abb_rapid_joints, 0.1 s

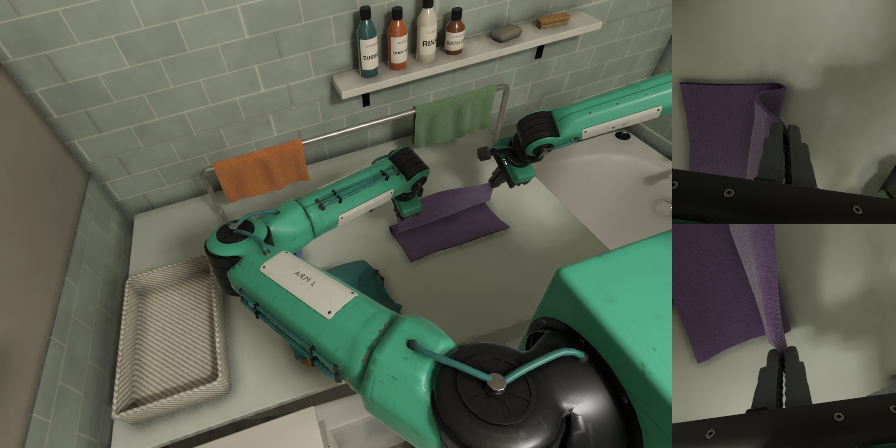R joints 93 38 -112 106 -115 60 -12, 624 -156 102, 36 6 -93, 93 -3 36, 4. L joints 81 34 -95 103 61 -72 -15, 627 109 104, 35 -7 -94, 94 2 35, 4. Torso joints 696. Base. Camera 4 368 820, 66 -10 -74, -29 -95 -13
T_ROB_R: MoveAbsJ [93.2,38.2,-112.4,106.2,-114.9,59.7,-11.6], vmax, fine, tool0;
T_ROB_R: g_MoveTo 4.0;
T_ROB_L: MoveAbsJ [80.7,34.4,-95.3,103.3,61.1,-71.5,-15.0], vmax, fine, tool0;
T_ROB_L: g_MoveTo 3.5;
Set_torso [696.2];
Set_base [0.0,0.0,0.0];

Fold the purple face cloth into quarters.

T_ROB_R: MoveAbsJ [94.2,36.1,-110.9,99.8,-106.4,61.0,-19.2], vmax, fine, tool0;
T_ROB_R: g_MoveTo 2.7;
T_ROB_L: MoveAbsJ [81.8,32.5,-93.7,97.0,67.7,-72.6,-21.0], vmax, fine, tool0;
T_ROB_L: g_MoveTo 0.0;
Set_base [0.1,-0.1,0.0];
